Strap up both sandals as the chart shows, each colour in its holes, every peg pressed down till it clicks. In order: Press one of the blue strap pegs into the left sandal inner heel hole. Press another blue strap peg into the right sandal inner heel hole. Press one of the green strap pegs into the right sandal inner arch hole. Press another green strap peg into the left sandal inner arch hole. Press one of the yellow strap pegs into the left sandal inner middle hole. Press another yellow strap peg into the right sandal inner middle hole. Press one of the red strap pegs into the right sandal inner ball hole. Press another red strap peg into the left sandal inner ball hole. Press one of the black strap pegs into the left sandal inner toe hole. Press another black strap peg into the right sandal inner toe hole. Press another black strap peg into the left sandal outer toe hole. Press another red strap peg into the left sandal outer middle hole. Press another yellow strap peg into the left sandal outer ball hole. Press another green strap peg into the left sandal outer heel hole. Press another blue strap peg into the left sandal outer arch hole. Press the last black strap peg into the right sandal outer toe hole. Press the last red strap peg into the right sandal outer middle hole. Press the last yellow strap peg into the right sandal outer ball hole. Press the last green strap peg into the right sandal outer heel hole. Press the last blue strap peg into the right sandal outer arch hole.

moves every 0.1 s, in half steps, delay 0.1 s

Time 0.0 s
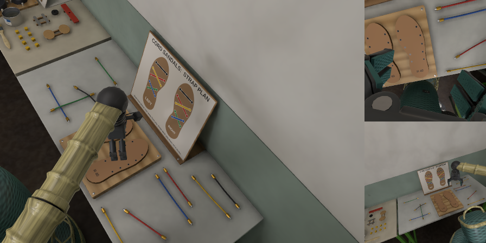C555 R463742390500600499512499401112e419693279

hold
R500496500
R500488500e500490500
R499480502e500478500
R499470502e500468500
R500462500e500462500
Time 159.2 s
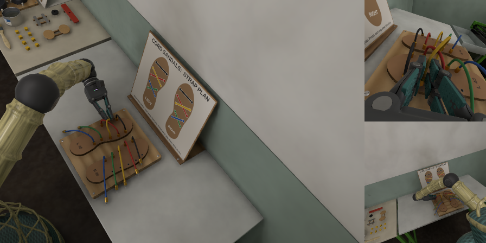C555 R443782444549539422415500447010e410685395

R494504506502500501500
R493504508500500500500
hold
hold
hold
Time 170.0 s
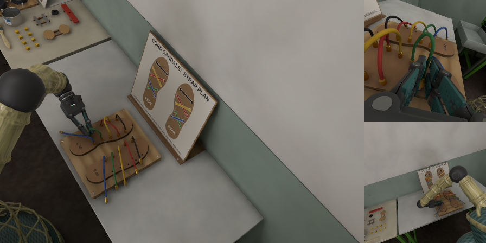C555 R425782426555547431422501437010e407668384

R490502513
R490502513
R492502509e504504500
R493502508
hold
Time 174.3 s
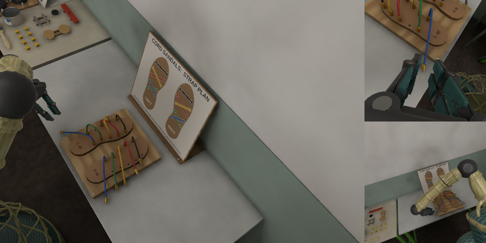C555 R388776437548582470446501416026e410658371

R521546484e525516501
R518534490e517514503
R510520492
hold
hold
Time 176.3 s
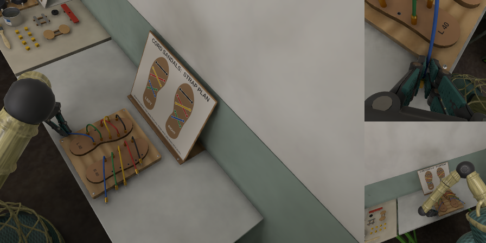C555 R398793431547582468444500417009e417665373

R495478504498500499500
R500456507498506496500e490484489
R508434510497512494500e489478484
R522418506493516491500e485470478
R536412502492520490500e483470478
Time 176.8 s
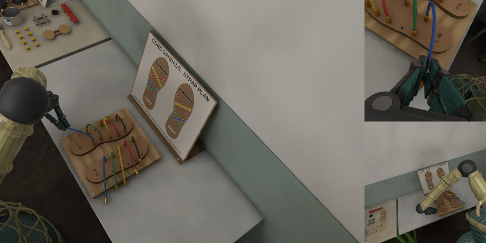C555 R400779433548579462438500422009e414660369

R547416507490522489500e485476482
R557428510488522488500e465474496
R573450515488522488500e453478512
R581470520490522489500e475500523
R581496515489520491500e502522529
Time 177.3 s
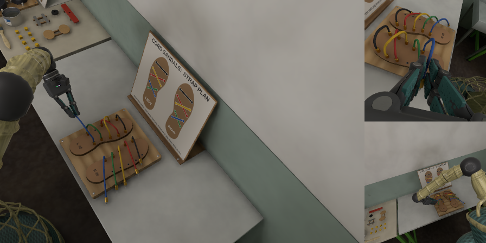C555 R416762436545571445423500436009e407655369

R576518505491518492500e513532529
R554544490492514493500e517534526
R534562478494510494500e519534523
R524564470496506495500e521526515
R522554471e520518505
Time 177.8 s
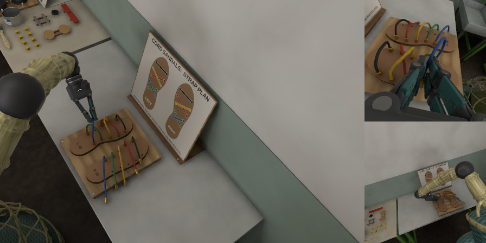C555 R430774433541564435415500447009e412664375

R513536478e516512500
R508520486
R503510495
hold
R498500499
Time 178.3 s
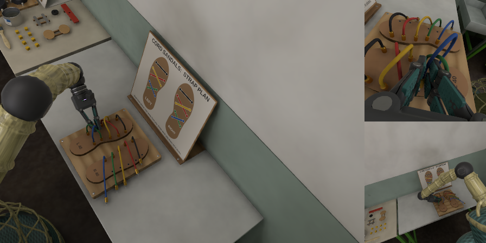C555 R433780429541564435415500447009e414665375

hold
hold
hold
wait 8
R498500503486500492500
R497502505474500485500e461528558
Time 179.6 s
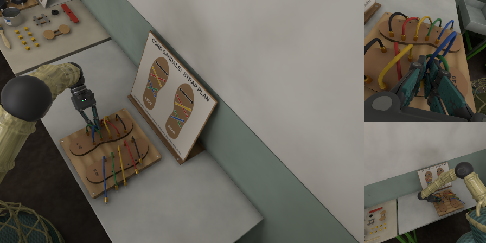C555 R433779429542561433415500447009e413666378

R494508506479500488500
R496510502
R501508498
R501508498
R499510502
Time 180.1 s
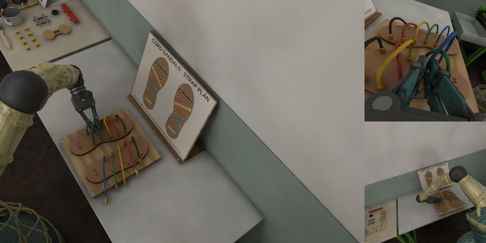C555 R432782430545552428415500447009e409670384

R499508502
R499504502
R498504503
R496504507
R492504509
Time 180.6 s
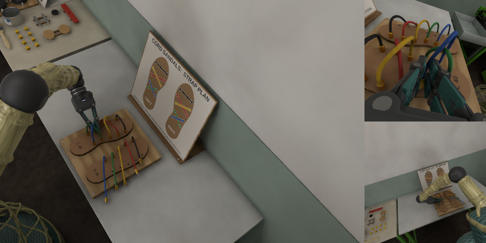C555 R432783430545552427415500447009e409671385

R491502511e501506505
R490502513e502506504
R493502512502500501500e500504504
R493502512e500504504
hold
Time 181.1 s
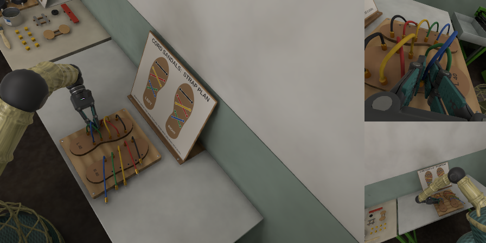C555 R431782432545551427415500447010e408672387

R496502507
hold
hold
hold
R500502500
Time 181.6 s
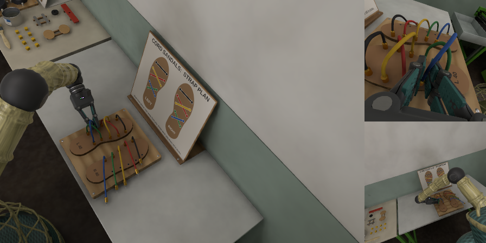C555 R430782433545551427415500447010e408672387

R502502497500500500500
R503502495
hold
hold
hold
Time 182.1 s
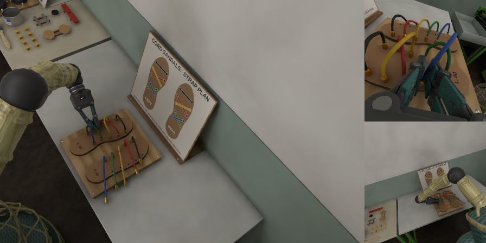C555 R431782433545552427415500447010e408671387

hold
hold
R503502495
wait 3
R502506497
R502510497
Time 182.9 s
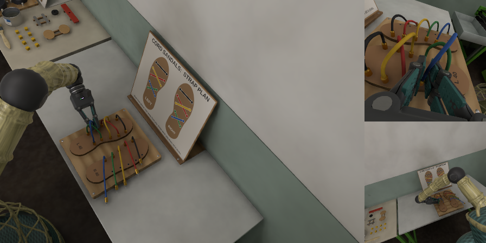C555 R431782432545552427415500447010e408671386

R501514498500500500500
R502516497
R502518497
R502520497
R501516498
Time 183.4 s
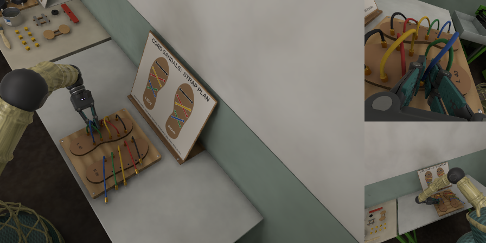C555 R431784432545552427415500447010e408672387

R501518498e510512503
R501514498
R501508498
R501506498
hold
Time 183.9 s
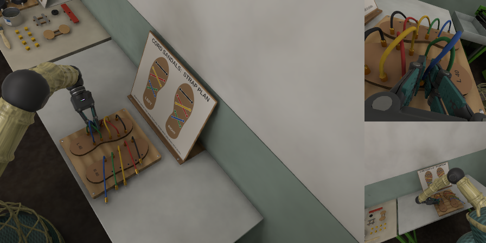C555 R431785432545552427415500447010e408673387

hold
R500500500
hold
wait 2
R500500500500500500515
hold
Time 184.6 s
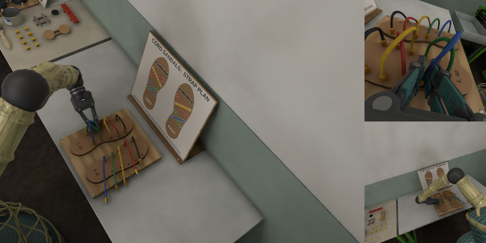C555 R431785432545552427415500447014e408673387

hold
R500500500
R498498503
R494494510
R485486521
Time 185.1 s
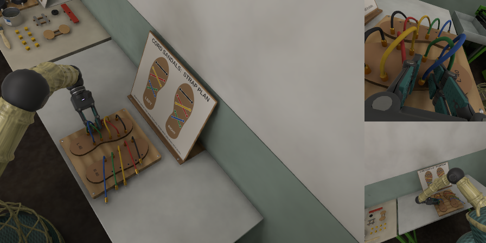C555 R430784433545552427415500447025e408673388

R475470539500498500500e482500510
R472452544502492501500e476488505
R479432536503480502500e472464484
R491414520505466503500e477438456
R504400500506454506500e489418424
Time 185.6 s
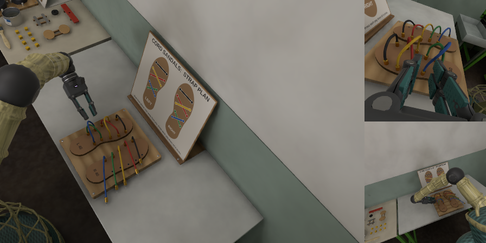C555 R425769443555554436424500435025e401665385

R520402486507444509500e505410396
R534420474508438510500e523418377
R545446463506434510500e544434366
R553472457505434512500e554450360
R560490454505434512500e552462359
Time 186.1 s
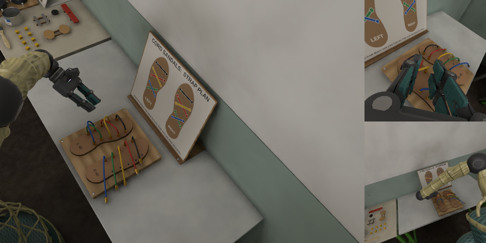C555 R435751435574563478473499404025e409645351

R560498454503436511500e561478357
R556500456500440512500e573500355
R557500459498442511500e580516352
R558500457498442511500e579530349
R555500458497442510500e576542347
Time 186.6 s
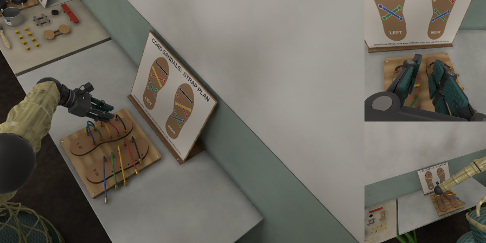C555 R450751423567571521530499405025e428646312

R555500458495442509500e570554349
R555502458494442510500e562564351
R554502460494444510500e551568365
R549500464493448508500e541566387
R545500466493452505500e536566403
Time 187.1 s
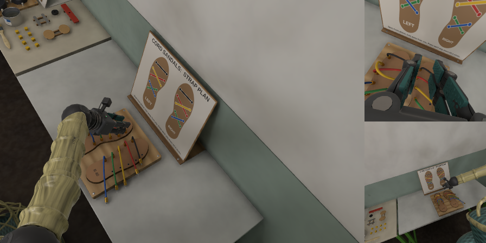C555 R463751413542578547575500433025e443662275

R540504468493452505500e528560421
R539508469493452505500e527562435
R536510470491452504500e533572443
R535516472489450503500e540584452
R532530473489444503500
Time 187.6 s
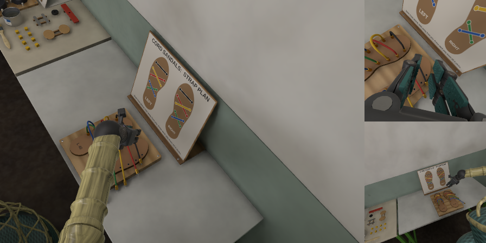C555 R473753404515583553596500473025e452681257

R531542474490440501500
R529556475488436500500
R523568476487434499500e541574510
R517570487489442498500e536560521
R510564494493456496500e527542525
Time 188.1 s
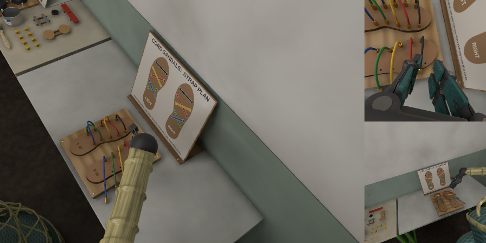C555 R481769398485589544595501530025e463701257

R502546501495474497500
R497530505497488498500
R497514505
hold
hold
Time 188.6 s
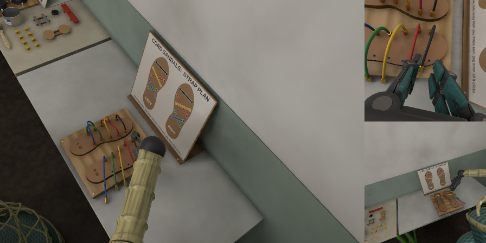C555 R481776398481590540591500542025e465705260

hold
R499500502
hold
R498500503
hold
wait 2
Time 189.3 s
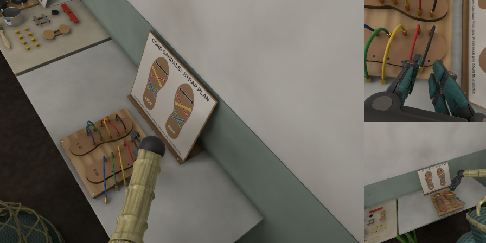C555 R481776399482590540591500542025e465704260

R495508497517504507500
R490518497531508514500
R492522498523506511500
R493520508
R490526522
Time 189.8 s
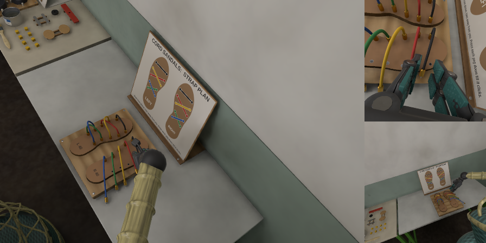C555 R479781399477581553592500539025e465712254

R487530527
R490524517
R497514505501500498475
R499506502
R498500503500500500500
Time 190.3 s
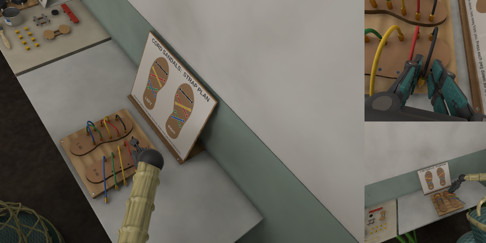C555 R477786402478582553592500539011e467713257

hold
hold
R499494497502500501500
R502484497503496502500
R502468501511488504500e502528485
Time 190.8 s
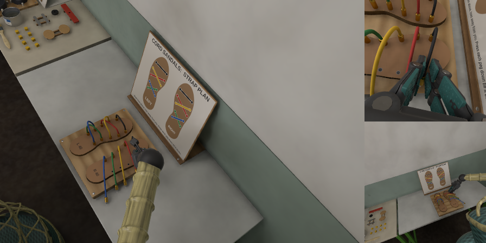C555 R478784402476581554592500540011e467713256

R503462511520480509500
R503472523526476515500
R503484534526476515500
R501498533519482511500
R500506521512490507500
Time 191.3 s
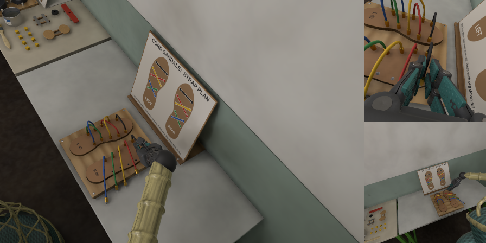C555 R478778408457566562582500557011e470725258

R499506509
hold
hold
hold
R494504503
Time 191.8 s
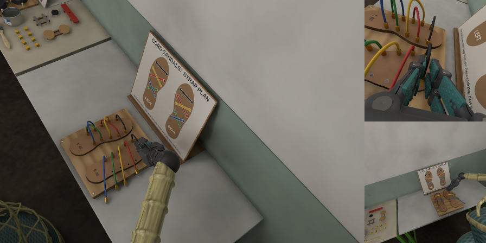C555 R479779409456564563581500558011e471727259

R491512507499500502500
R493514508
R498510503
R497508501
R498506499
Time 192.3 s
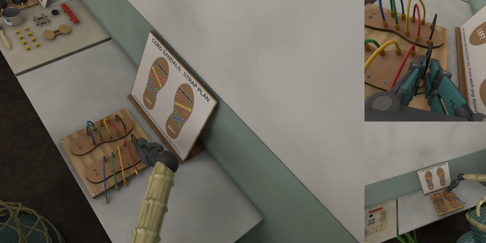C555 R477782410455564563581501558011e471728260

R500504500
R501502498
R503502495
R505502491
R506502490
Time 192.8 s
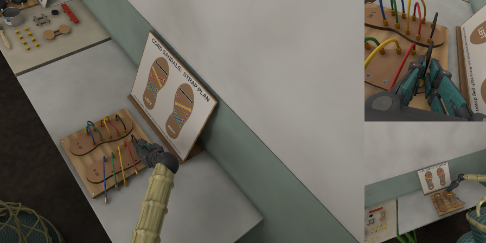C555 R478782410455563563581500558011e471729259

R509502489
R509502489
R509502489
R508504491
hold
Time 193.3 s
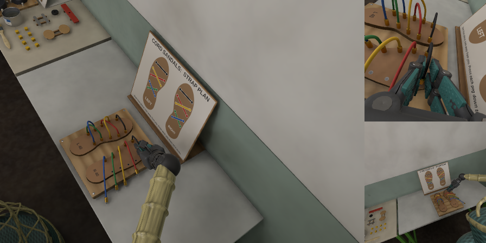C555 R479782408455563563581500558011e471729258

R503504495
hold
hold
hold
hold
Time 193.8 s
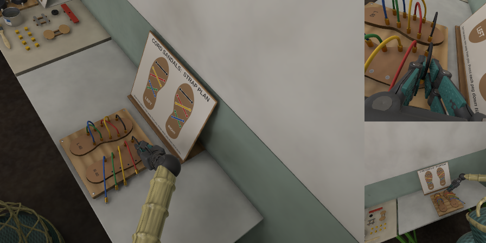C555 R479782408455563563581500558011e471729257

R502502497498500499500
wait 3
R499506497
R498508499500500500500
R500512500
R500514500
